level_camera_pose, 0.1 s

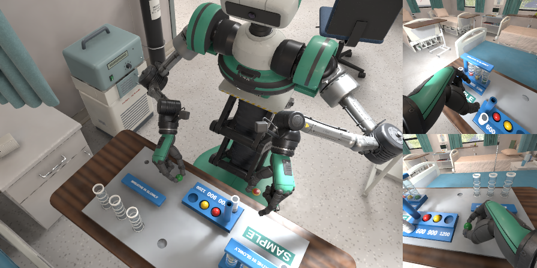R -78 817 493, 47 75 -46, -69 0 -72, 8, tips 15 30 124, 15 62 125, 7 44 67, -10 40 59, -21 40 53. L 139 707 353, -54 81 -22, -37 0 93, 36, tips 15 -11 124, 15 -82 126, 7 -43 74, -10 -40 66, -22 -39 60. Base. Camera 1742, 0 78 63, 100 0 0
R480704373547575454431500428008t500500500i500500500m500500500r500500500l500500500 L535677338446581478463500593036t500500500i500500500m500500500r500500500l500500500 B500500500

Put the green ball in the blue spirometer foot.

R486701366547575454431500428000t501517495i503484494m500500497r500501498l500501498 Lt501500500r500500499
